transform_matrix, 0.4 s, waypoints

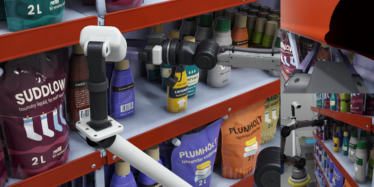R 349 241 234, 82 57 -5, 57 -82 0, 70. Camera -562 843 646, 71 -54 -44, -60 -80 0
matrix: 0.037 0.568 0.822 0.349 0.027 -0.823 0.567 0.241 0.999 0.002 -0.046 0.234; gripper: 0.070

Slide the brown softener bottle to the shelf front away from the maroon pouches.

matrix: 0.024 0.576 0.817 0.431 0.015 -0.818 0.575 0.304 1.000 -0.002 -0.029 0.233
